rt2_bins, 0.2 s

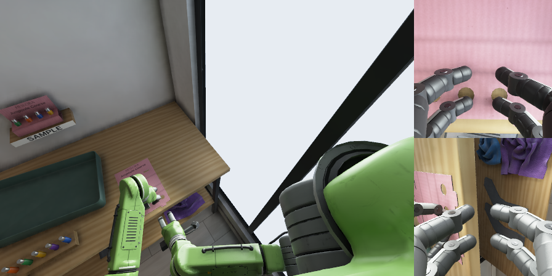R 337 37 18, 71 13 -69, -68 -12 -72, 16, tips 18 -16 147, 18 16 146, -18 16 147, -18 -16 147. L 451 94 19, 21 3 -98, 18 -98 0, 23, tips 18 20 146, 18 -20 146, -18 -19 146, -18 19 146. Base. Camera 99 -30 812, 56 -25 -79, -40 -92 0

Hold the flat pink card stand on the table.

0 128 128 128 128 128 128 223 128 128 128 128 128 128 128 128 128 128 128 128 106 124 128 129 128 128 208 128 128 128 128 128 128 128 128 128 128 128 128 128 128 128
